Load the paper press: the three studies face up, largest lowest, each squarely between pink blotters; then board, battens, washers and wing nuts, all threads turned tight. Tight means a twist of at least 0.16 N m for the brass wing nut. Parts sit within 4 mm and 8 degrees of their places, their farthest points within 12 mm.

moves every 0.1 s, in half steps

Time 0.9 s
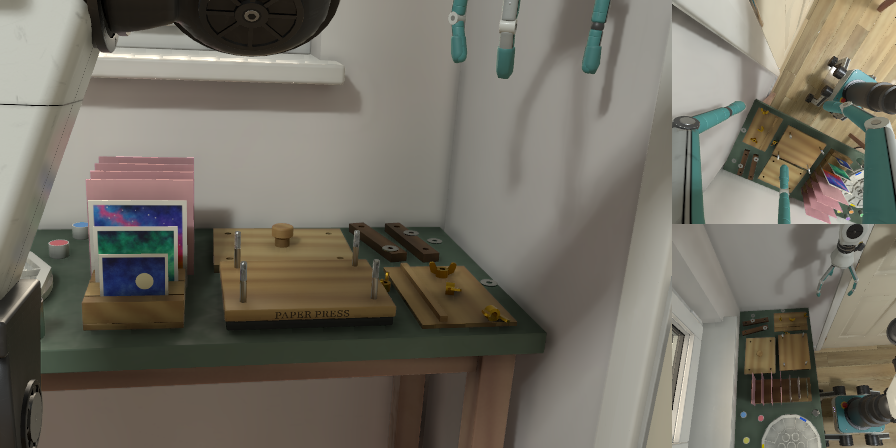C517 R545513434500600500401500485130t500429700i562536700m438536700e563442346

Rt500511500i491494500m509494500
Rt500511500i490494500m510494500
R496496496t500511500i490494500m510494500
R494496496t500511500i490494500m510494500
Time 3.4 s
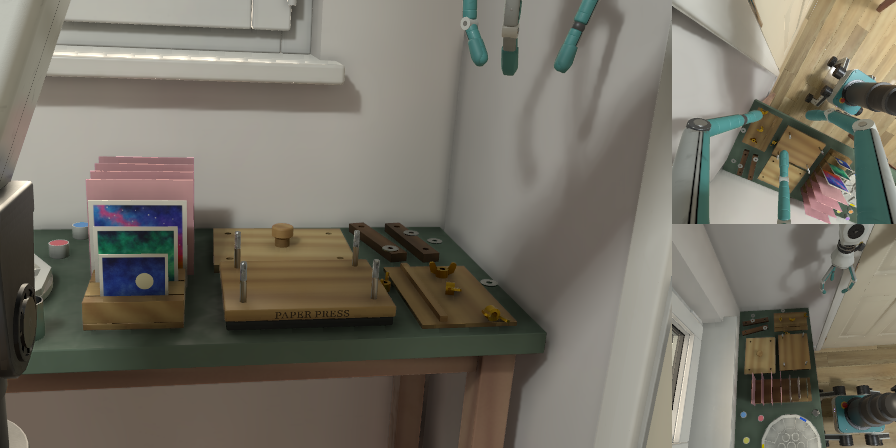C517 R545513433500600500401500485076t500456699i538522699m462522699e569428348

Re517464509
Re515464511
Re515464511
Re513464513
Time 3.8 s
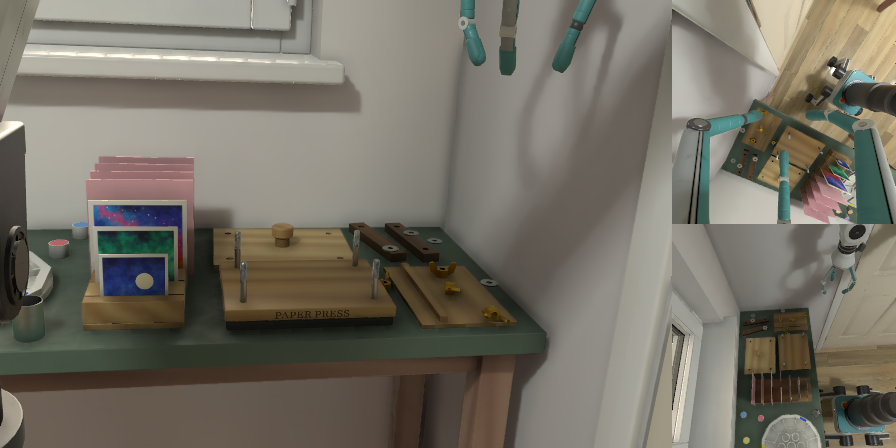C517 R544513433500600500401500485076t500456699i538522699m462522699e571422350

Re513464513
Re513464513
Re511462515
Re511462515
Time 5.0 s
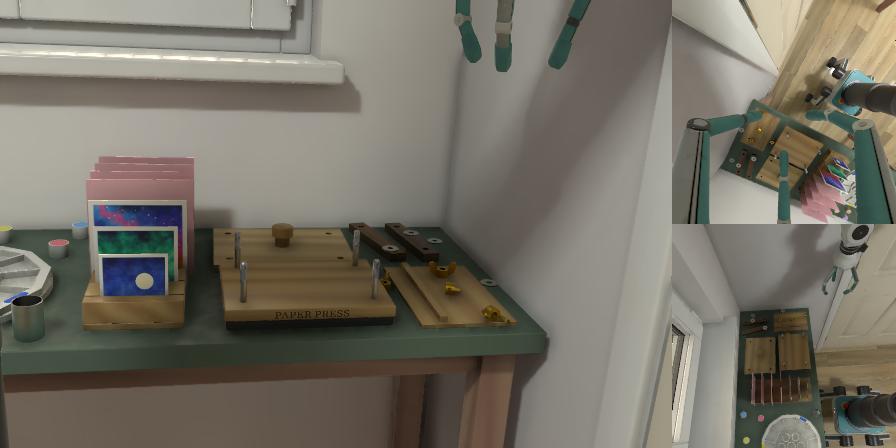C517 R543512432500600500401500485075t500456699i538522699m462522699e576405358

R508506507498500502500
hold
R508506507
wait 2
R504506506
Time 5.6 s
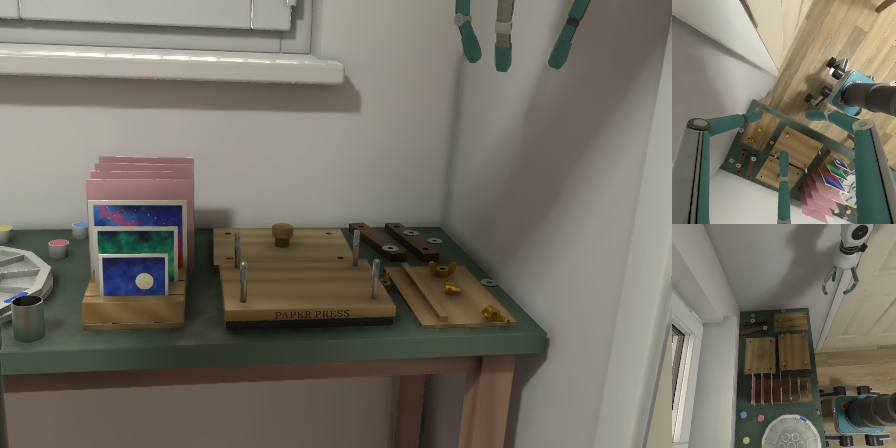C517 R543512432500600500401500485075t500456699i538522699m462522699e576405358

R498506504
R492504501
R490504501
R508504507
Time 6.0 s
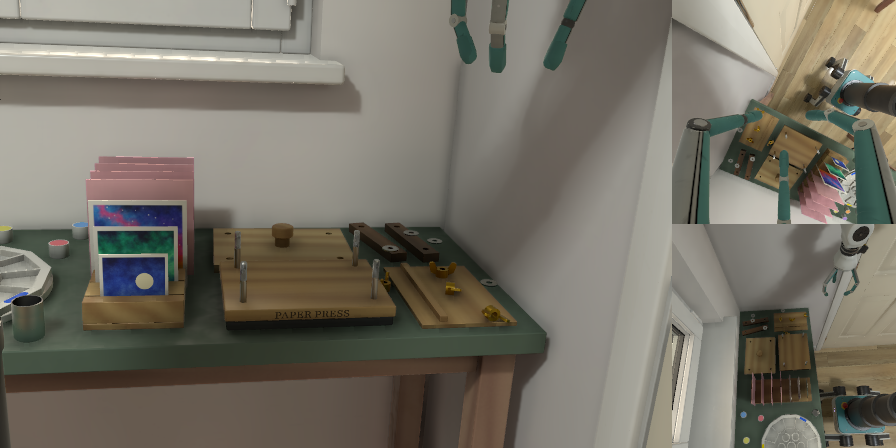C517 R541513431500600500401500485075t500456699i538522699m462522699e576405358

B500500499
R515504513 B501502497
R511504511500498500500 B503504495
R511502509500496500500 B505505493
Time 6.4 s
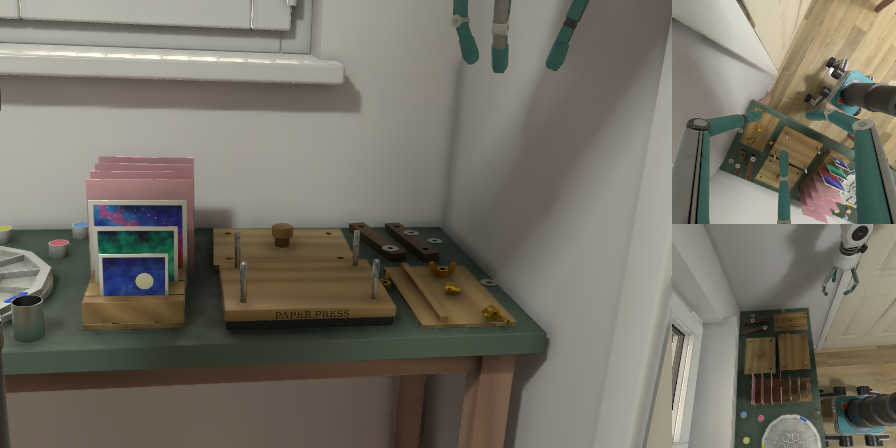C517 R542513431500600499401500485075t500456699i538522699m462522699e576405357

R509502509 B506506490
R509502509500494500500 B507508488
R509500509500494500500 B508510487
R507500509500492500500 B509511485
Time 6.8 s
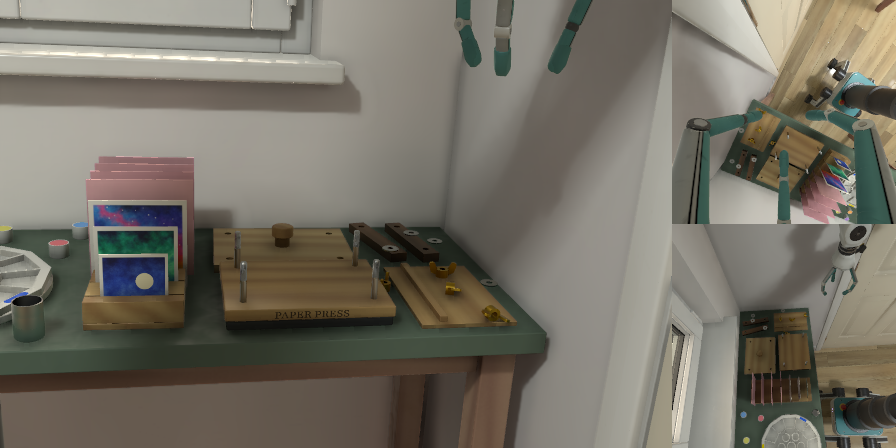C517 R543513432500600500401500485075t500456699i538522699m462522699e572406356

R505496508500492500500 B509511484
R503496508500492500500 B509512483
R503494508500492500500 B510512483
R501496510500492500500 B510512483
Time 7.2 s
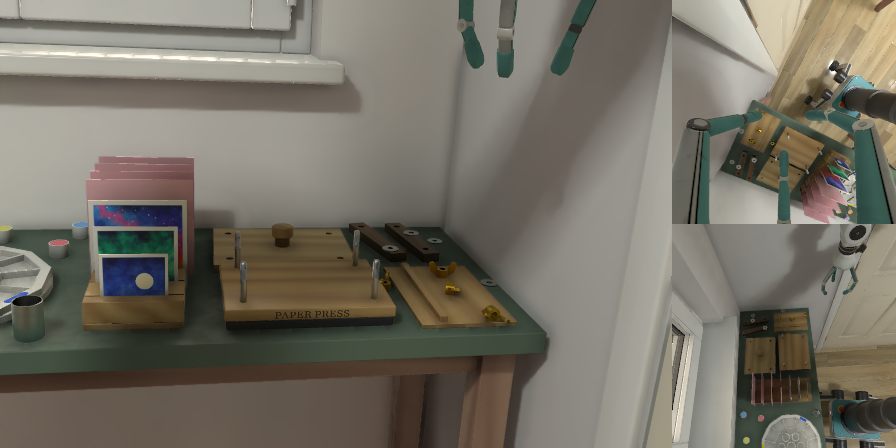C517 R544514432499600499401499486075t500456699i538522699m462522699e567407353

R503496512500492500500 B510512483
R505498510500492500500 B510512483
R505496508500492500500 B509511484
R505498508500492500500 B508510486
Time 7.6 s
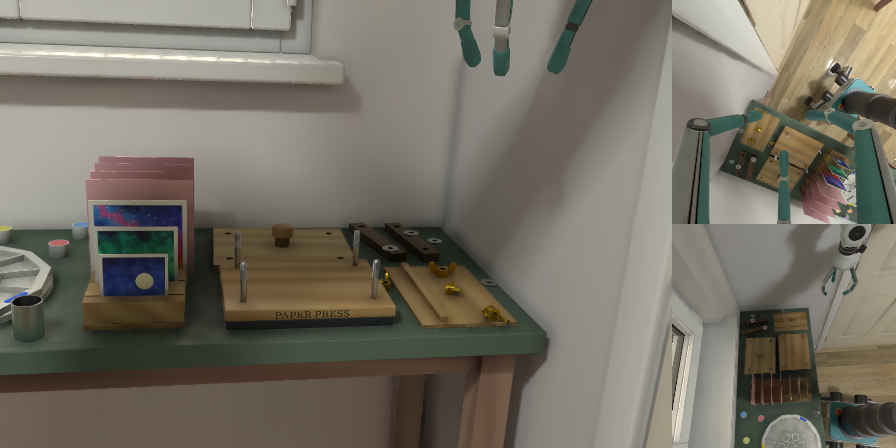C517 R543513432499600499401499486075t500456699i538522699m462522699e562408352

R506498506500492500500 B508508488
R506498506500494500500 B507507489
R504498506500494498500 B505506491
R504498504 B504505493
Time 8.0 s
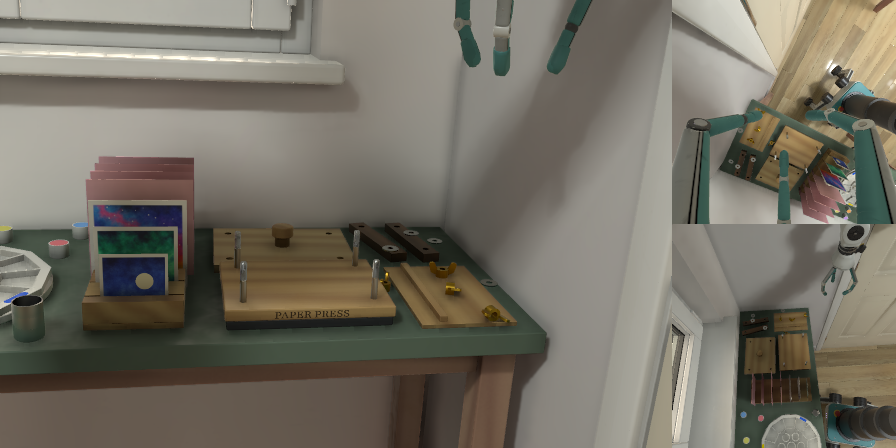C517 R543513432499600499401499485075t500456699i538522699m462522699e559409351

B503503495
hold
hold
hold
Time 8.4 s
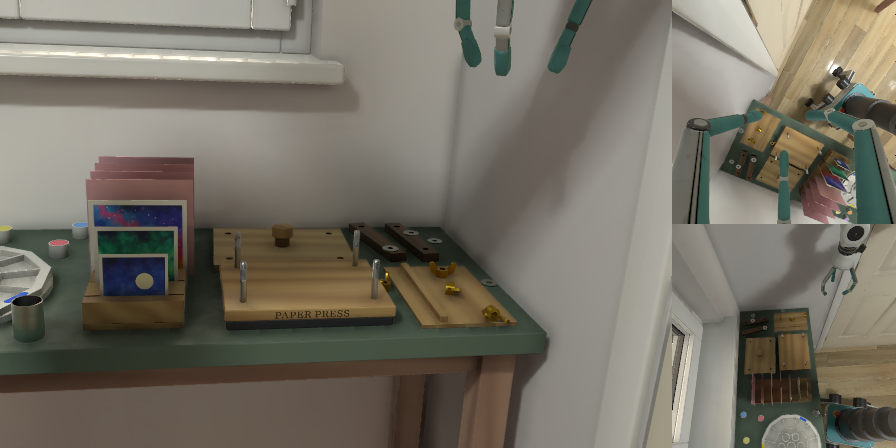C517 R543513432500600499401500485075t500456699i538522699m462522699e558409351

hold
Re493478508
Re485454517
Re478436522
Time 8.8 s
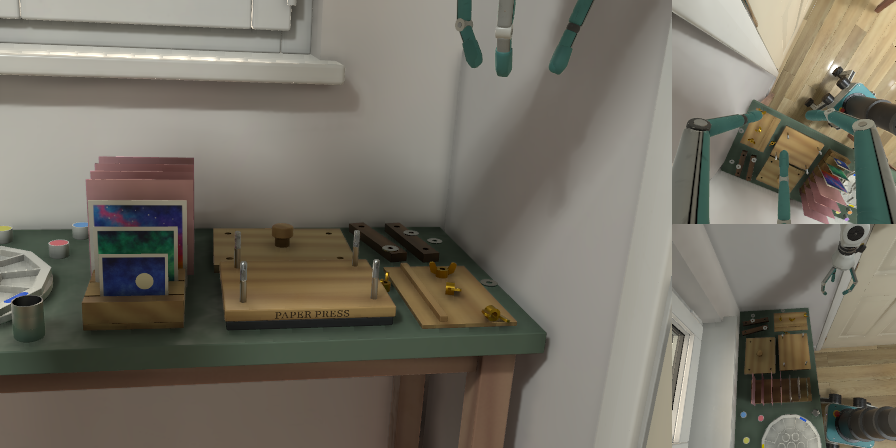C517 R544514432500600499401500485075t500456699i538522699m462522699e557406352

Re476434528
Re474434530
Re472436532
Re469438534
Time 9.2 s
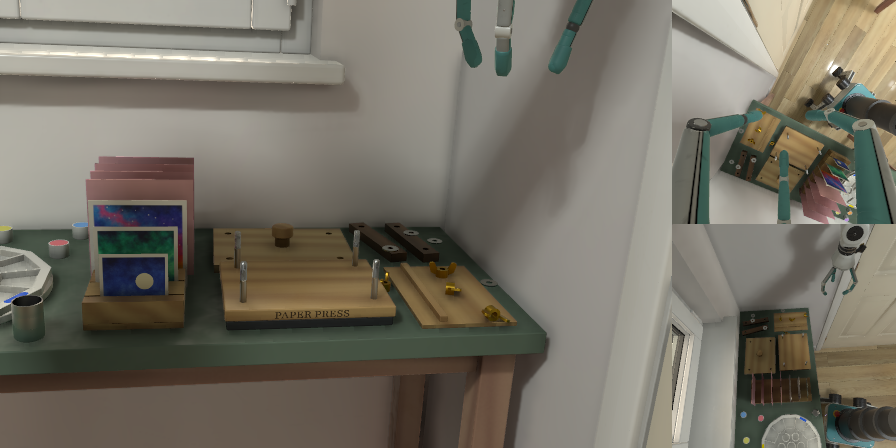C517 R543513432500600499401500485075t500456699i538522699m462522699e552394357

Re467440538
Re467444540
Re467448540
Re467452542
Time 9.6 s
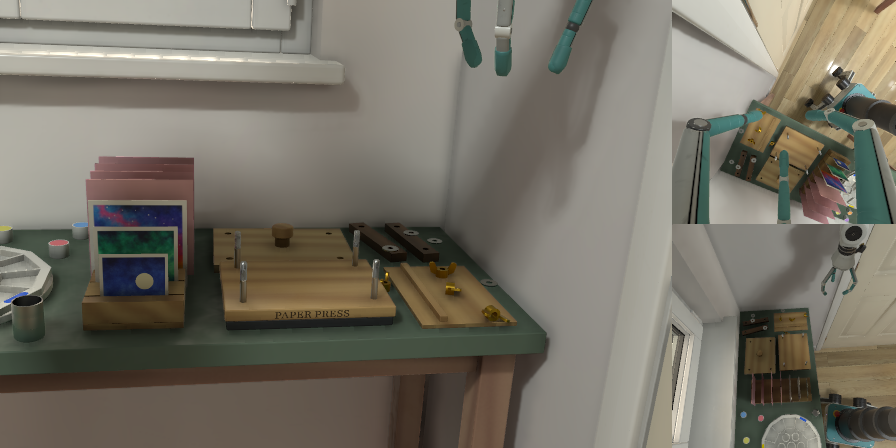C517 R543513432500600499401500485075t500456699i538522699m462522699e546383364

Re465456542
Re467460542
Re467464540
Re469468540
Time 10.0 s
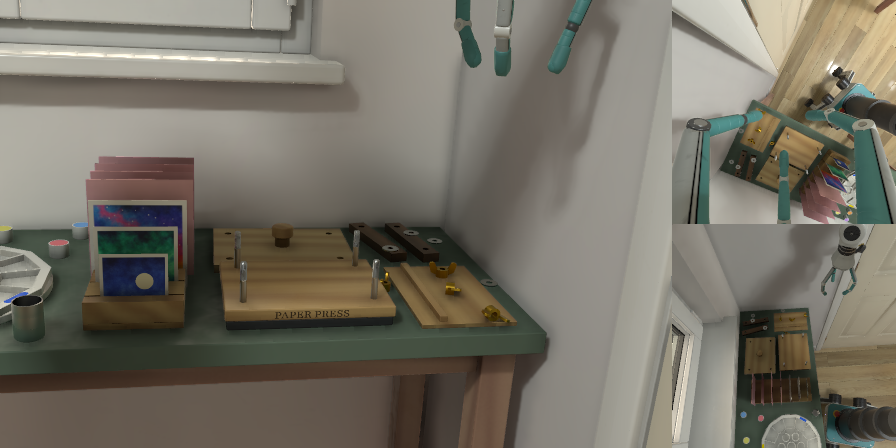C517 R544513432500600499401500485075t500456699i538522699m462522699e539374372

R490502499500502502500
R476508500500506506500
R452520504501516512500
R419538506500528522500
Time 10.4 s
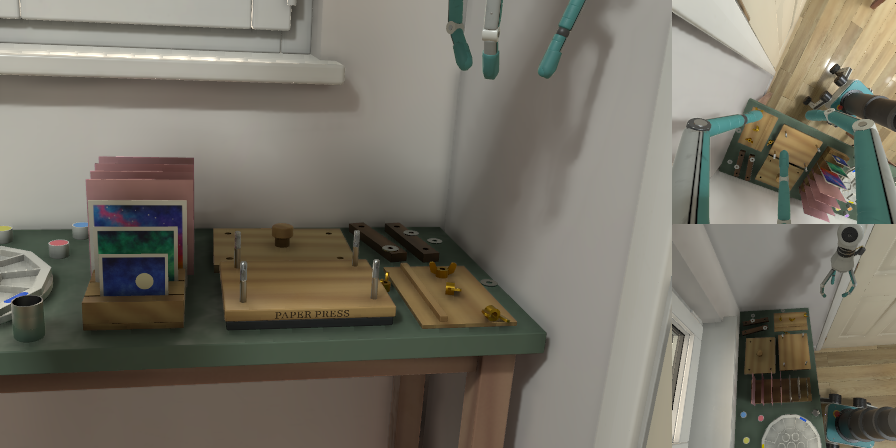C517 R540515433497600499401497489075t500456699i538522699m462522699e537372377

R391550512500538528500
R370560519498550532500
R362562526496562530500
R359560534490578525500
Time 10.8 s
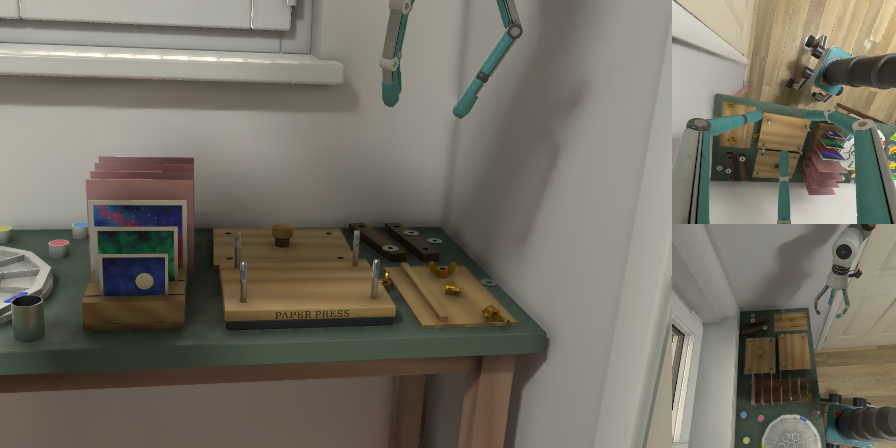C517 R522523435482598500402482511075t500456699i538522699m462522699e542379386

R359556542487588519500
R358554546485592513500
R356548552485592507500
R357538562488586501500
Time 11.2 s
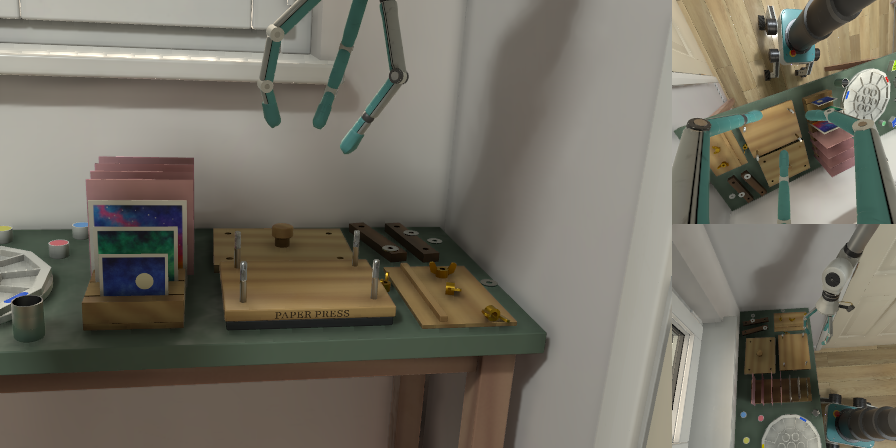C517 R494535444473596505427476564075t500456699i538522699m462522699e537383409

R369524565490572499500
R404512551494550498500e444512582
R437504536498532498500e477514538
R464502519498522496500e503516512
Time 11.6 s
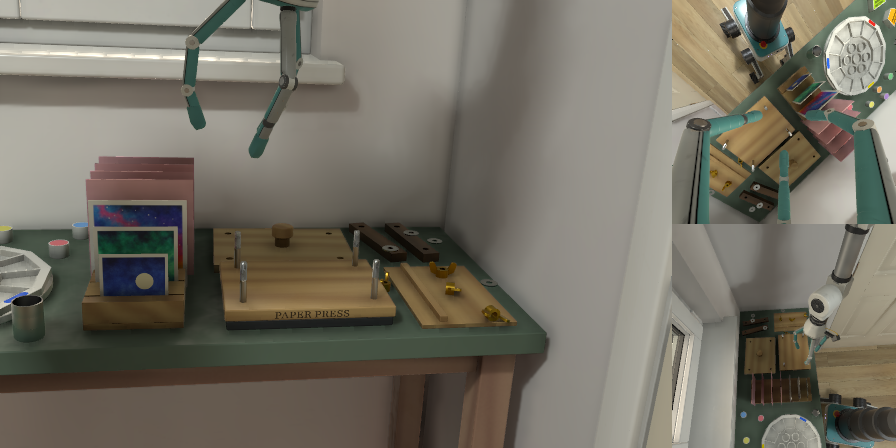C517 R476538454476597508453481587075t500456699i538522699m462522699e524385427

R473502514498518496500e507518509
R473504514498516496500e505520514
R469504518498516496500e501520518
R464502519498516496500e501520518
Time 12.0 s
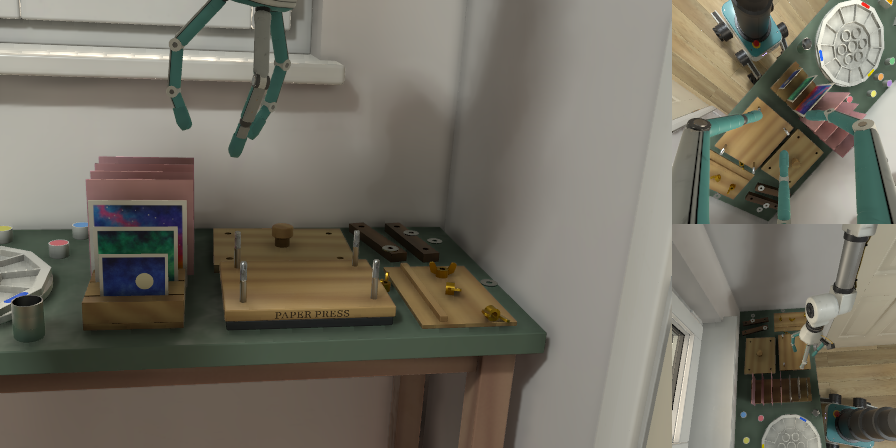C517 R472539457480598509462484591075t500456699i538522699m462522699e524388430

R460500519496518496500e501524520
R446500530493522489500e496536534
R429502539489524483500e490556551
R417502544488526479500e487578563
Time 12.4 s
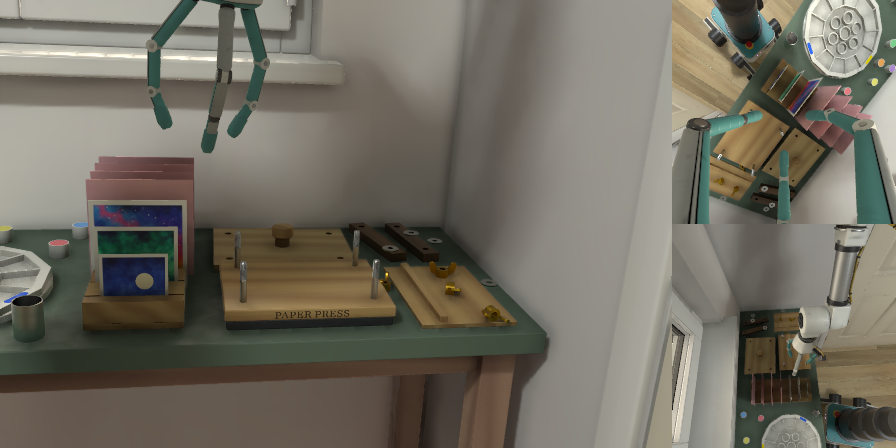C517 R464540462486599507473489596075t500456699i538522699m462522699e522393436

R421498536486522477500e489588561
R434494529488516479500e494588552
R457492515491508485500e500566532
Re505538514
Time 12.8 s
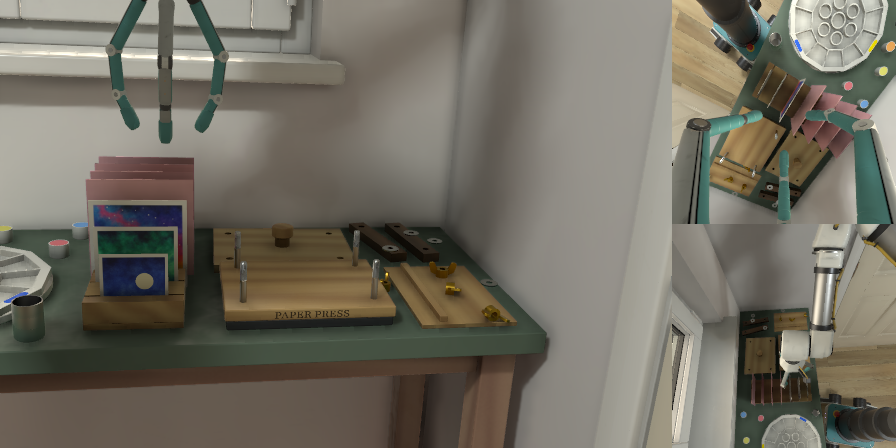C517 R453540468499600500482500598075t500456699i538522699m462522699e520407446

hold
hold
hold
hold
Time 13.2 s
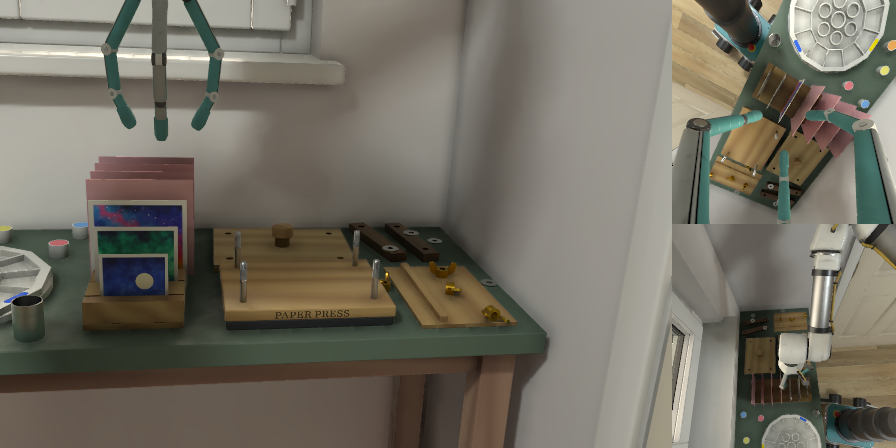C517 R453540468500600500482500598075t500456699i538522699m462522699e520409446

B499503500
B497513500
B495523500
B495525500
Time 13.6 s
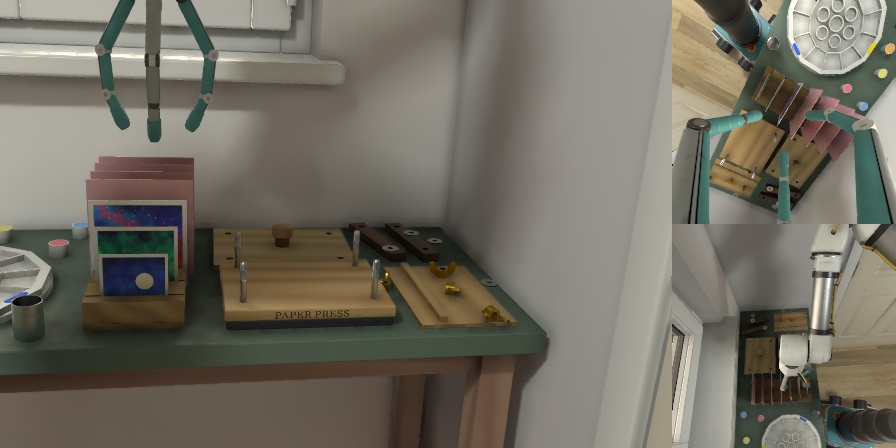C517 R449540467499600500483500598075t500456699i538522699m462522699e515409446

B497516500
hold
hold
R518500499500502502500
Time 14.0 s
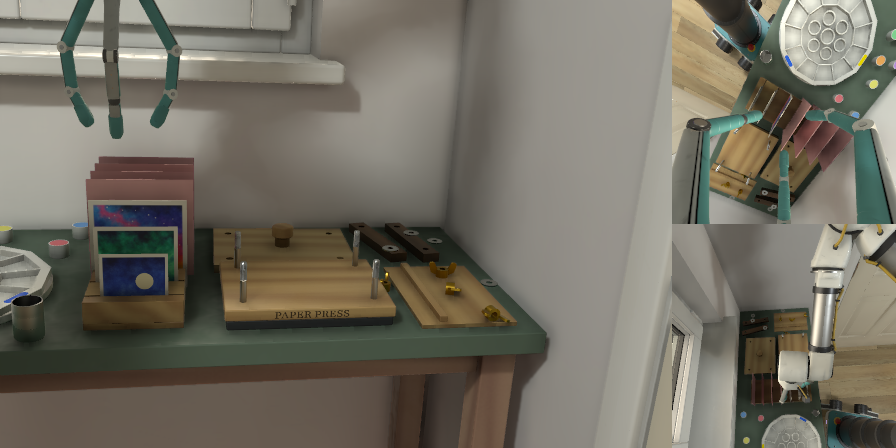C517 R441540466501600500482500598075t500456699i538522699m462522699e511409445

hold
R500498498
hold
hold
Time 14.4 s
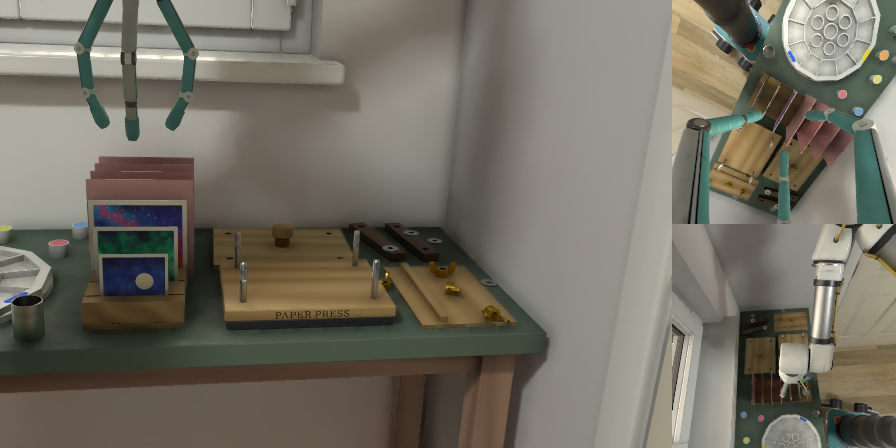C517 R445540466500600500483500599075t500456699i538522699m462522699e512409445

hold
hold
hold
hold
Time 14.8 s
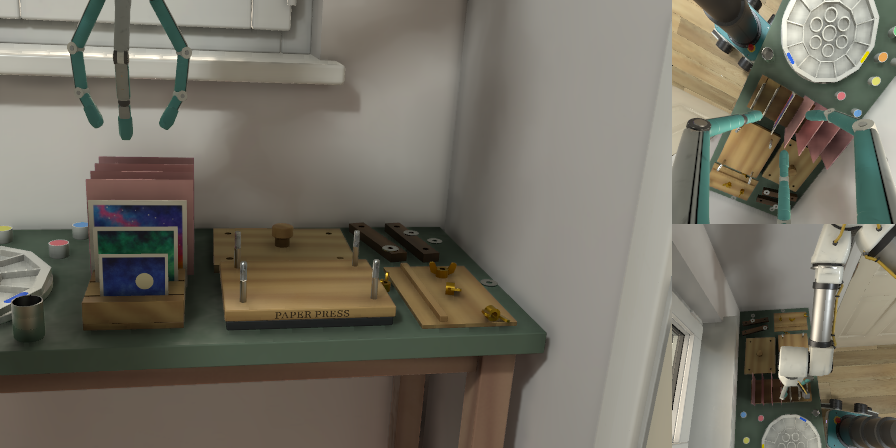C517 R443540466500600500483500599075t500456699i538522699m462522699e511409445

hold
R502496500
R512494505502502498500
R529488512504506496500
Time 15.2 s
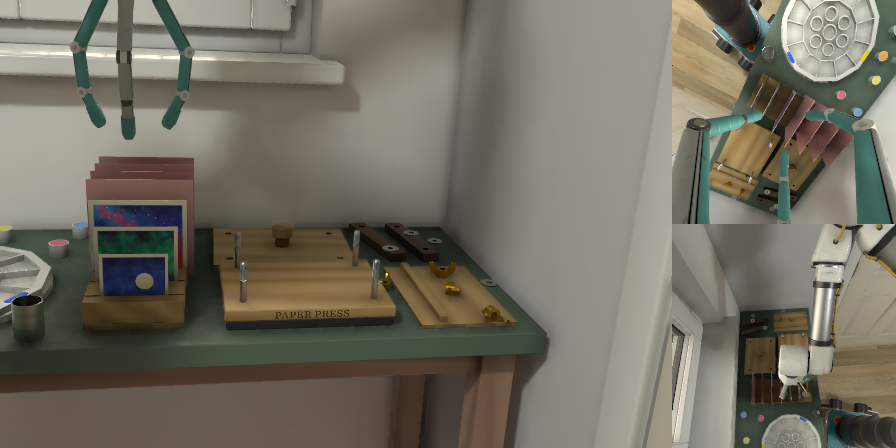C517 R444539467500600500483500599075t500456699i538522699m462522699e512408444

R551480520506510494500
R572472525509514493500
R592464531511518491500
R610458532511522489500e557470434
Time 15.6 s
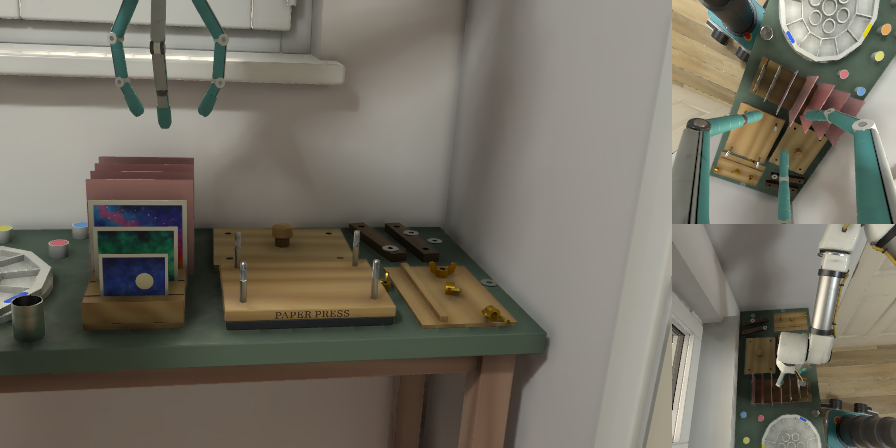C517 R454536471503600504489497599075t500456699i538522699m462522699e518405438

R624452529513524489500e564470420
R635446524513528489500e569472409
R641444514515530491500e576482395
R644446505515532493500e576492387
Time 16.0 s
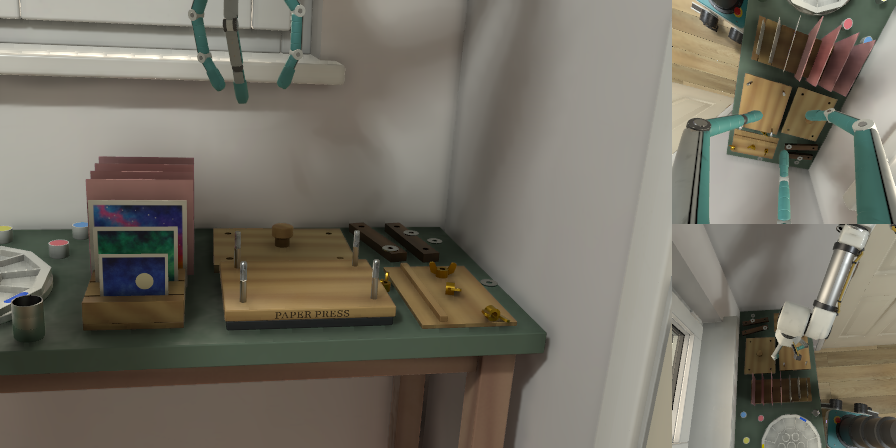C517 R479527477511599511506489599075t500456699i538522699m462522699e530401423

R641452492512534495500
R632458482510534497500
R616470470510534501500
R599482463508532505500
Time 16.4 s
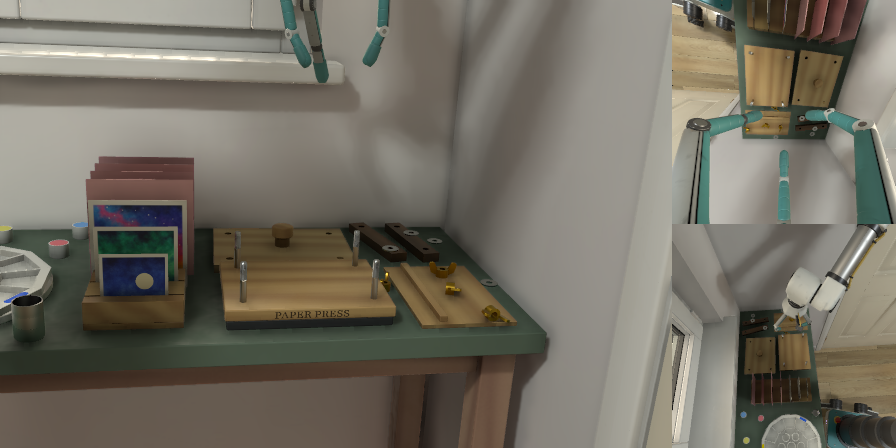C517 R501520476514598515523482596075t500456699i538522699m462522699e543403402

R579494460507530511500
R555506460505526512500
R529518462505522516500
R504528468503516518500e534606424
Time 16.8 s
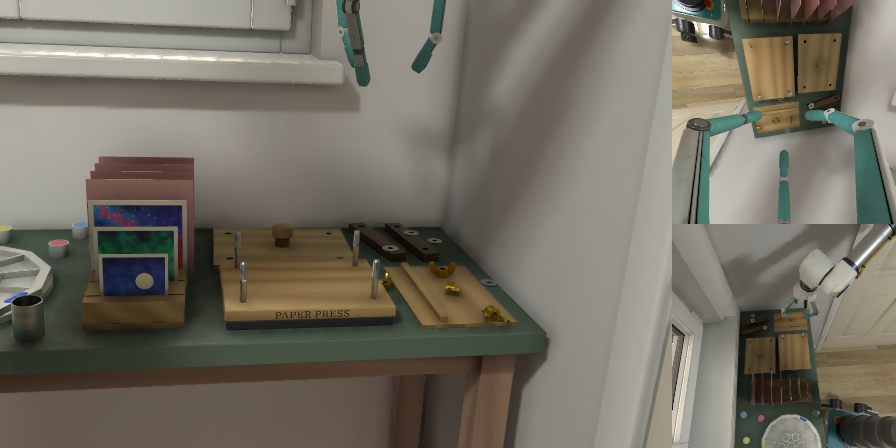C517 R515520469508598517542481589075t500456699i538522699m462522699e553417383

R482532477503512520500e527616438
R463534485503506520500e517620457
R444534494503502520500
R432532503503498520500
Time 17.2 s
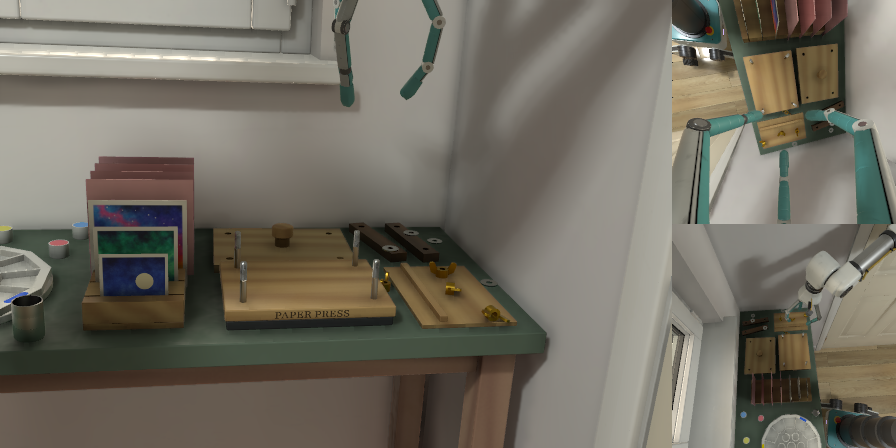C517 R510526465497598518549485586075t500456699i538522699m462522699e557438374

R425528509503496520500e496600502
R421522514503494518500e493572516
R423514516503492516500e493552520
R425510515503490514500e488554523
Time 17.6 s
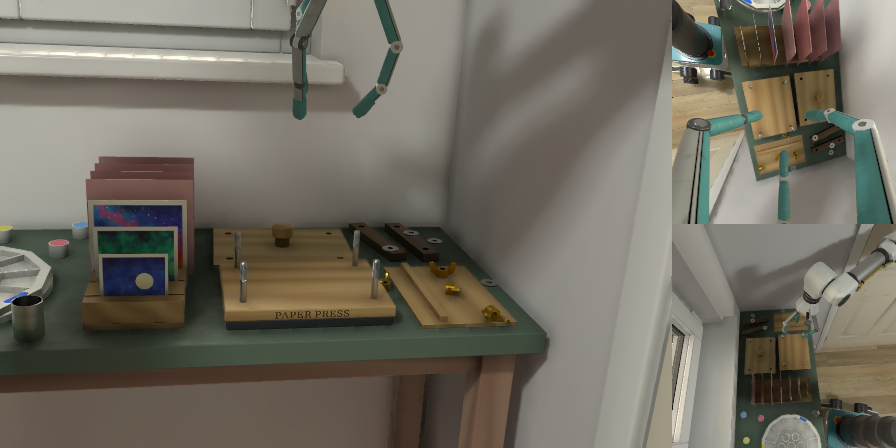C517 R496531467485597519547490587075t500456699i538522699m462522699e555457376

R433506511501490512500e488548521
R443502510501492508500e491534519
R453500509502494506500
R468498506502496504500
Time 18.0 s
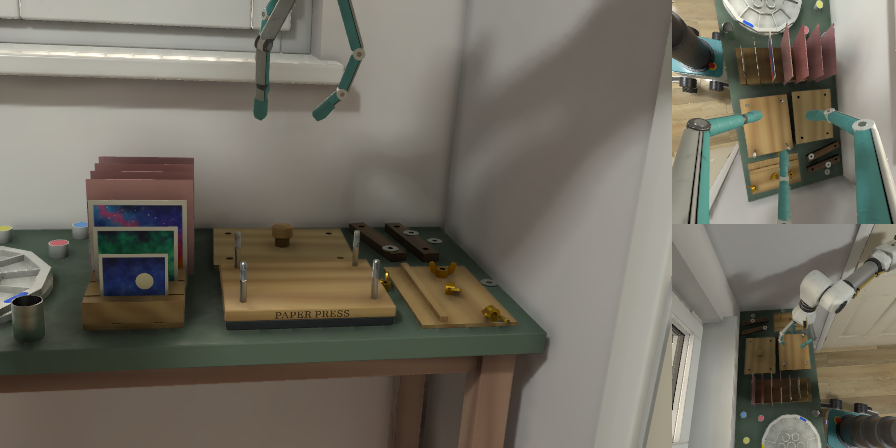C517 R487532469479596519544492590075t500456699i538522699m462522699e553465380

hold
R492496499
hold
hold
R494498500500498500500
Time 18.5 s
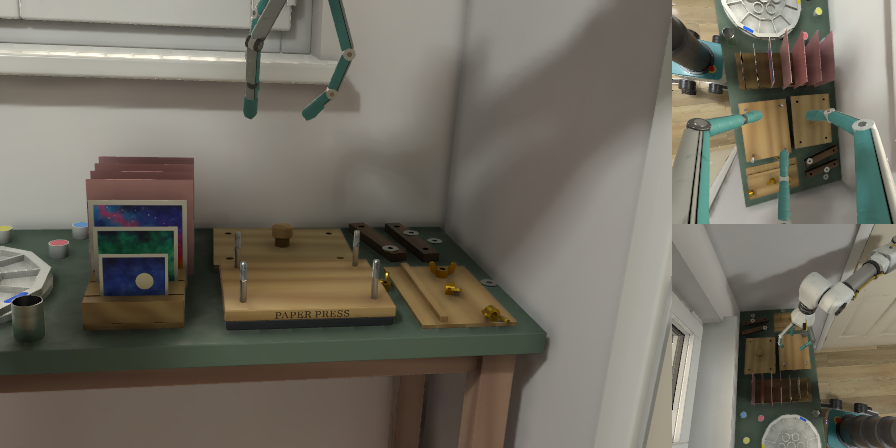C517 R484532470477595519543492590075t500456699i538522699m462522699e553467381

R482504503498494500500t500506500i495497500m505497500
R466512505496486500500t500512500i490494500m510494500
R435524513492474497500t500512500i490494500m510494500
R404536521488462495500t500512500i490494500m510494500
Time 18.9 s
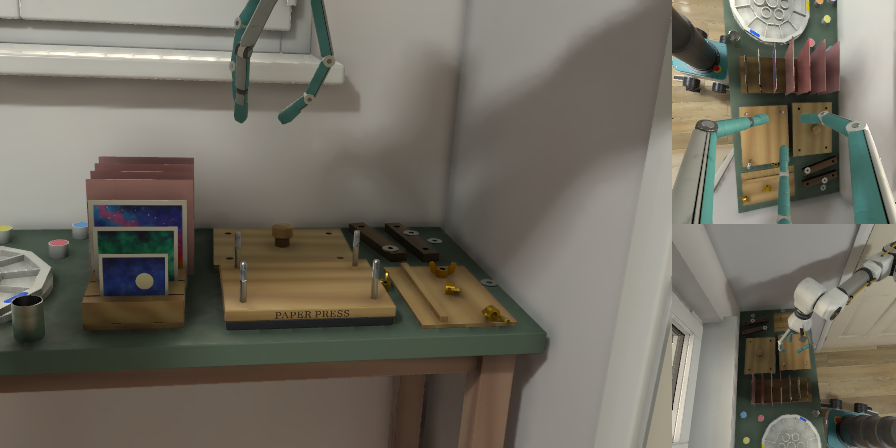C517 R477535471476596514533495594053t500468699i529517699m471517699e549474386

R384544526487454491500t500512500i490494500m510494500
R376548527489452487500t500512500i490494500m510494500
R382550523493454479500t500502499i497498499m503498499
R392550518496458476500t500512496i485491495m515491495
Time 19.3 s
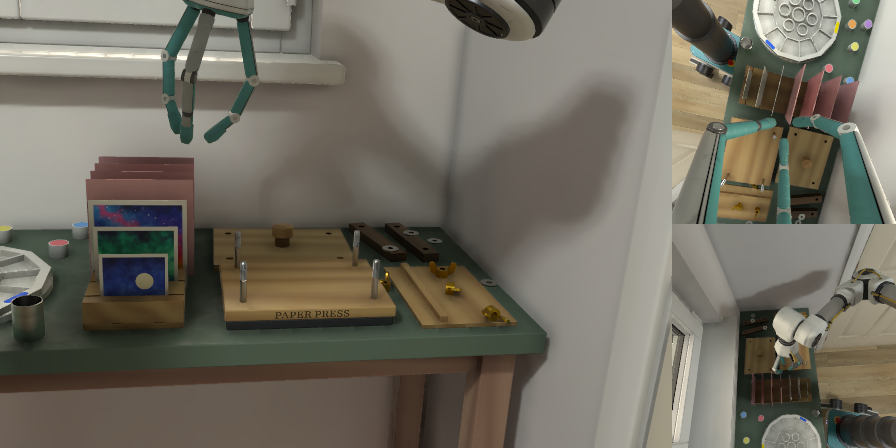C517 R460543474480598502509499600030t500479699i519511699m481511699e533492406

R403548515500460472500t500502500i497498500m503498500e413538594
R413546514502464472500t500508499i490494498m510494498e427512587
R431536511502472476500t500495503i504503503m496503503e445500568
R453524507501482484500t500504499i494497499m506497499
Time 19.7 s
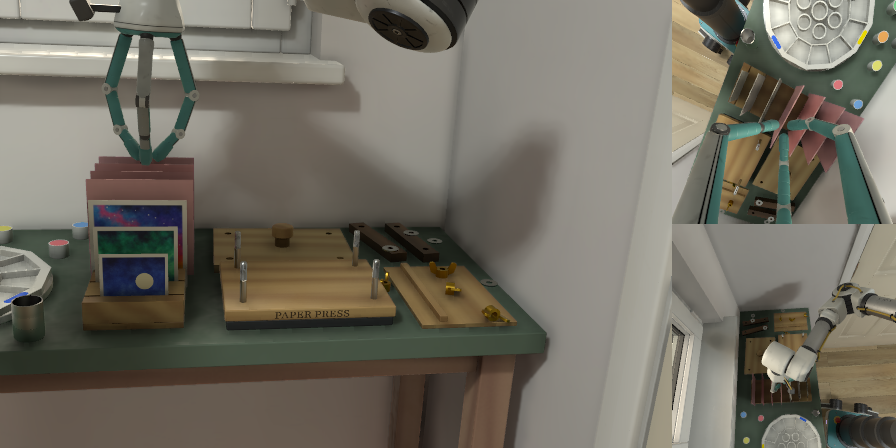C517 R445552477498600499486500599017t500483699i512507698m488507698e519497422

R474512502503490492500t500497501i505503502m495503502
hold
hold
R498498498500500500500
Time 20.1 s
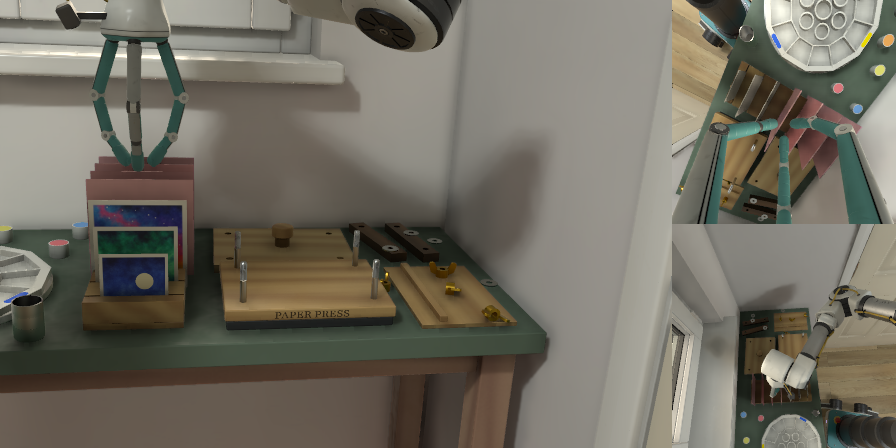C517 R443553478500600500483500598023t500482699i515509699m485509699e516497425

hold
hold
R496502498
R496508498
R496516498
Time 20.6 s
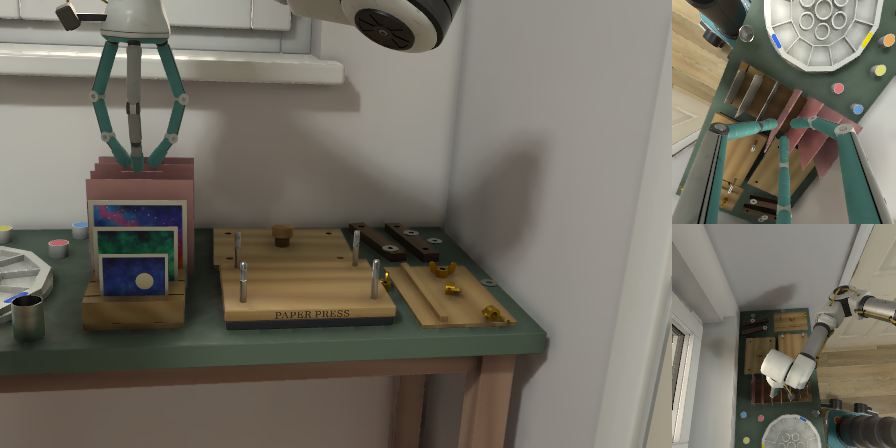C517 R443554477500600500483500599023t500482699i516509699m484509699e516497425

R498522498
R498524496
R498524494
R498518494
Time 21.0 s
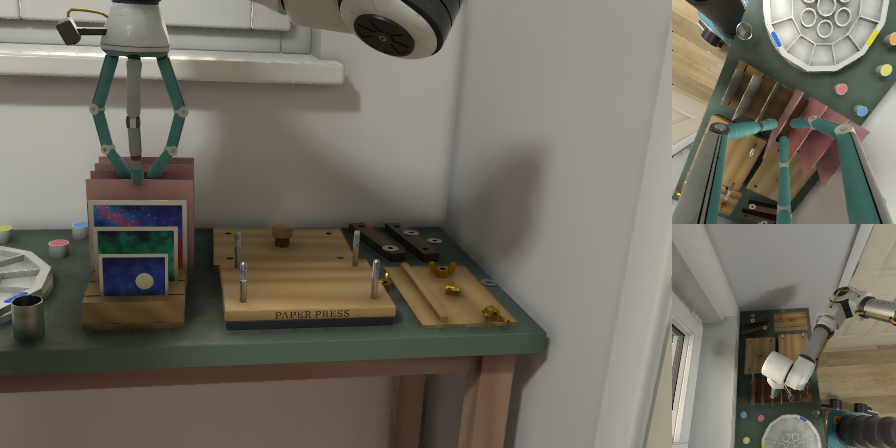C517 R443557477500600500483500599023t500482699i516509699m484509699e515498423

R498512494
hold
R498502498
hold
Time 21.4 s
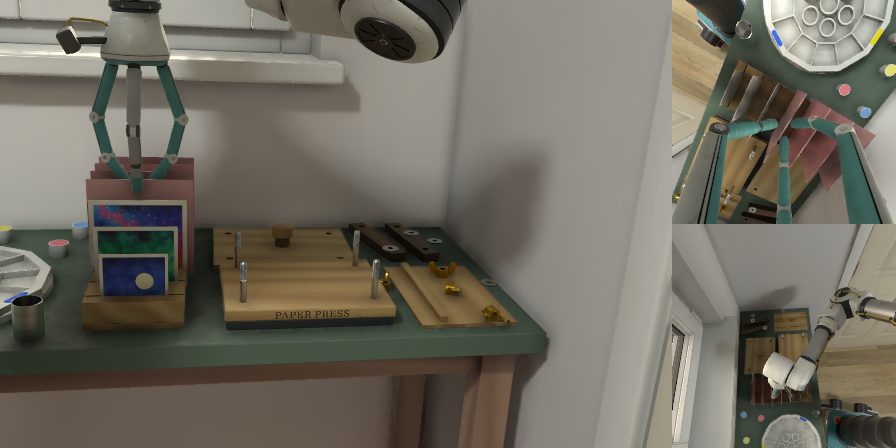C517 R443560477500600500483500599023t500482699i516509699m484509699e515499423

Rt500504500i496498500m504498500
hold
Ri496498500m504498500
Rt500504500i496498500m504498500
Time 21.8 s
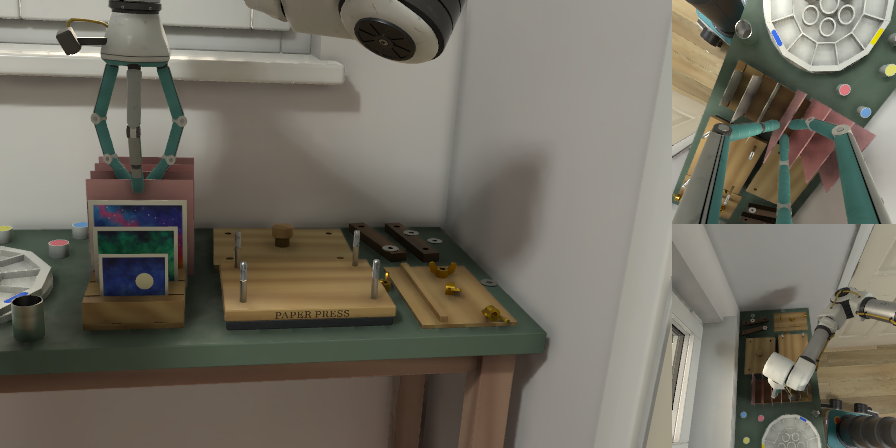C517 R443560477500600500483500599016t500486699i512507699m488507699e515499423

Ri496498500m504498500
Rt500504500i496497500m504497500
Rt500504500i496497500m504497500
Ri496497500m504497500
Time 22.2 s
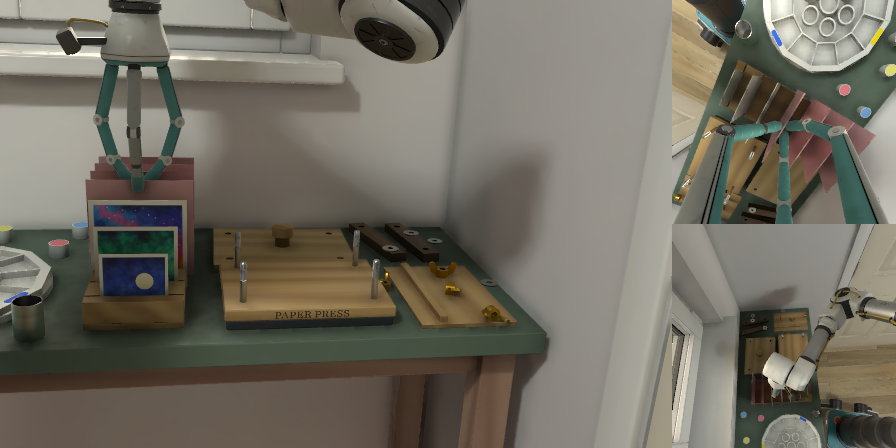C517 R443560477500600500483500599006t500490699i508505699m492505699e515499423

Rt500500501i496498500m504498500
Ri499499500m501499500
Rt500505498i495497497m505497497
Rt500507497i492495496m508495496
hold
Rt500506498i492495497m508495497
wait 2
R498488498
